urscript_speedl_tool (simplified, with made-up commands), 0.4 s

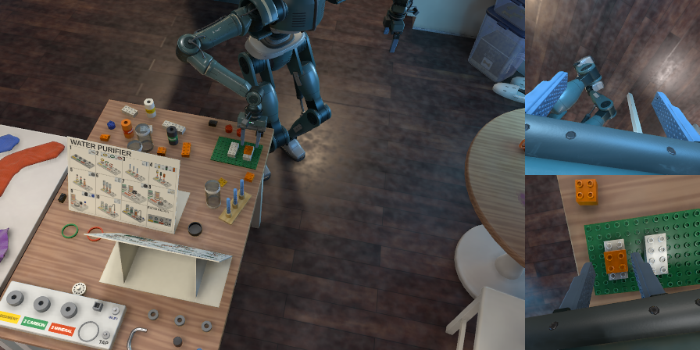R 5 1488 1231, -8 94 -32, -99 -3 15, 48. L 595 1325 1686, 0 100 0, 5 0 -100, 110. Base. Camera 1567, 3 81 59, 100 -4 0

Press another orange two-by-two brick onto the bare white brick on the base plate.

right: speedl(in_tool([0.054, -0.079, -0.007, 0.09, -0.18, -1.54]), a=5)
right: rq_move(145)
left: speedl(in_tool([0.000, 0.000, 0.000, 0.00, 0.00, 0.00]), a=5)
left: rq_move(0)
set_base([0.000, 0.000, 0.000])
